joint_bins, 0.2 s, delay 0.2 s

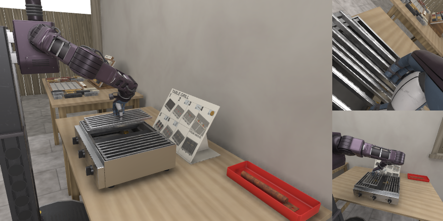R joints 52 74 -83 111 108 -49 -73, 342 -220 163, 0 1 -100, -5 100 1, 47, tips 13 9 105, 17 69 106, 3 68 105, -10 68 102, -23 63 91. Torso joints 810. Base. Camera 2 -1234 537, 49 82 -31, 86 -51 3

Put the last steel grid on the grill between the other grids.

122 129 129 116 137 126 110 100 128 128 128 128 128 128 128 128 128 128 128 128 128 128 128 128 128 128 128
